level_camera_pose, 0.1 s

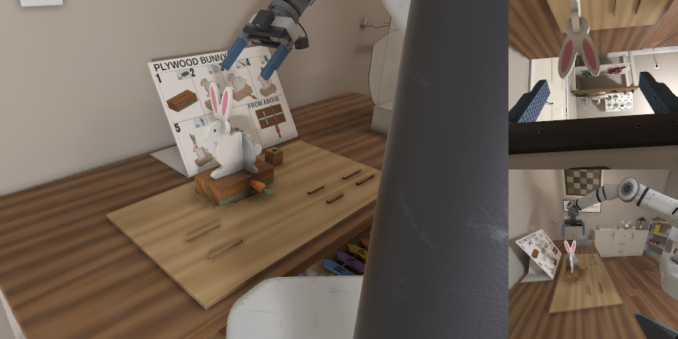R -15 179 828, -54 67 -51, 69 0 -73, 110. Camera 473, 0 45 89, 100 -1 0
R496545457446567449569500427110

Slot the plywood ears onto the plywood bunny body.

done
